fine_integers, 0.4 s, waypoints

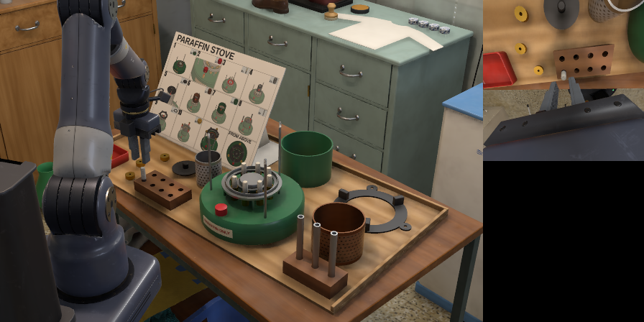R 480 99 108, 0 0 -100, -25 -97 0, 23. Base. Camera -803 -616 946, 81 28 -51, 32 -95 -2
47973,9876,10811,31139,-3952,11,2341,0,0,0

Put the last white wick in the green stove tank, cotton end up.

48106,9632,7181,31146,-4087,-5,2341,4,0,0
